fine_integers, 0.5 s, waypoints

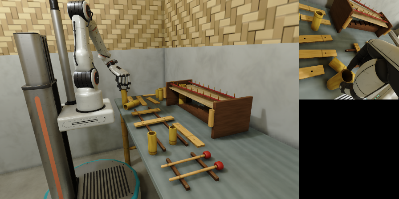R 307 267 139, 0 0 -100, 71 -70 0, 21, tips 22 37 176, 21 96 178, 9 62 92, -14 58 82, -30 58 74. Base. Camera 111 -1031 434, 28 91 -29, 95 -31 -4
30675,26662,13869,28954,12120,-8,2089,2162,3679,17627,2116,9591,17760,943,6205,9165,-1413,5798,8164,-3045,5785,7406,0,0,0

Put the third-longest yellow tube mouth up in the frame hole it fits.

33738,24348,21940,28956,12110,-7,622,2369,6054,17012,2520,7321,17170,941,6366,8867,-1497,6143,7891,-3095,5984,7238,11,-18,0
